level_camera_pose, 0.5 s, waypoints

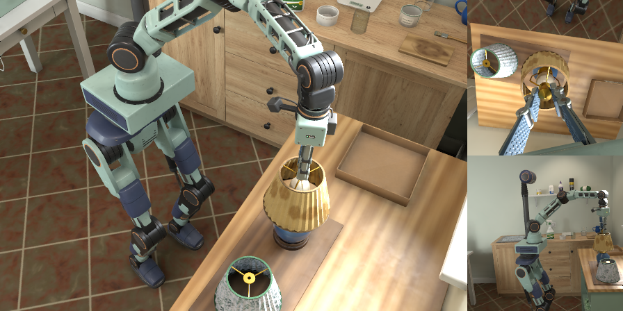R 164 865 703, 0 100 0, 14 0 99, 25. Base. Camera 1174, 0 76 65, 100 0 0
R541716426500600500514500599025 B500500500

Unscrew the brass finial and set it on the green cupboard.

R541716426500600499421501562000
